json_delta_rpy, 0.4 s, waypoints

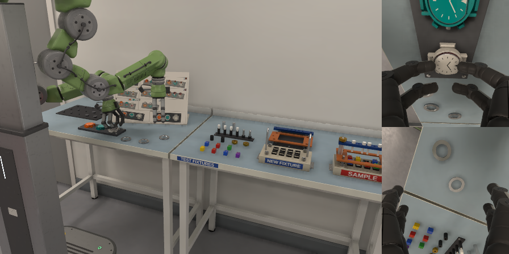R 372 -367 135, 0 0 -100, 89 46 0, 126, tips 18 -74 147, 18 74 147, -18 74 147, -18 -74 147. L 373 -117 29, -1 -24 -97, 100 0 -1, 29, tips 18 24 131, 18 -21 131, -18 -18 130, -18 19 130. Base. Camera -878 -1041 612, 87 35 -36, 38 -92 1

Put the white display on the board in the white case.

{"right": {"position": {"x": 0.2, "y": 0.8, "z": 0.3}, "rotation": {"roll": -0.2, "pitch": -0.1, "yaw": 0.0}}, "left": {"position": {"x": 0.1, "y": 0.2, "z": 0.3}, "rotation": {"roll": 0.0, "pitch": 0.2, "yaw": -0.5}, "grip": 0.25, "thumb": {"thumb_x": 0.0, "thumb_y": 1.0, "thumb_z": 0.0}, "index": {"index_x": 0.0, "index_y": -1.4, "index_z": 0.0}, "middle": {"middle_x": 0.0, "middle_y": -1.5, "middle_z": 0.0}, "ring": {"ring_x": 0.0, "ring_y": 1.5, "ring_z": 0.0}}, "base": {"forward": 0.2, "left": 0.0, "turn_left": 0.0}}
